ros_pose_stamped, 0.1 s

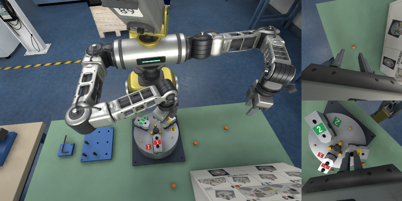R 283 37 147, 0 0 -100, -75 67 0, 12. L 289 400 181, 0 0 -100, 93 -36 0, 42. Base. Camera 610 -21 757, -59 0 -81, 9 99 -6
right_pose: {position: {x: 0.2832, y: 0.0369, z: 0.1470}, orientation: {x: -0.409, y: 0.913, z: 0.000, w: 0.001}}
right_gripper: {position: 0.0117}
left_pose: {position: {x: 0.2891, y: 0.4001, z: 0.1812}, orientation: {x: -0.826, y: -0.564, z: 0.000, w: 0.002}}
left_gripper: {position: 0.0418}
base: {forward: 0.0000, left: 0.0000, turn_left: 0.000}

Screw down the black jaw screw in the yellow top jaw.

right_pose: {position: {x: 0.2830, y: 0.0371, z: 0.1471}, orientation: {x: -0.174, y: 0.985, z: -0.001, w: 0.001}}
right_gripper: {position: 0.0000}
left_pose: {position: {x: 0.2891, y: 0.4001, z: 0.1812}, orientation: {x: -0.826, y: -0.563, z: 0.000, w: 0.001}}
base: {forward: -0.0002, left: 0.0000, turn_left: 0.000}
